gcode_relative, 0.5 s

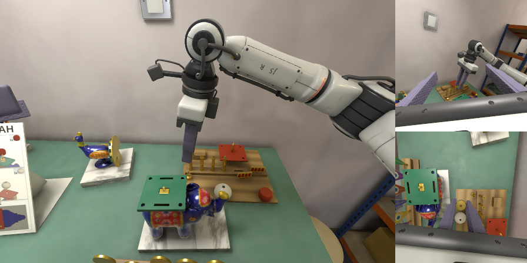R 477 -80 177, 7 13 -99, 91 -41 1, 25. L 379 143 380, 51 -86 -7, -78 -49 38, 128. Base. Camera 156 -22 465, 80 -21 -56, -25 -97 0

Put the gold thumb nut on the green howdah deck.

T1 G91 G1 X-70.3 Y58.3 Z33.6 A-0.3 B0.2 C-2.8 S0.3
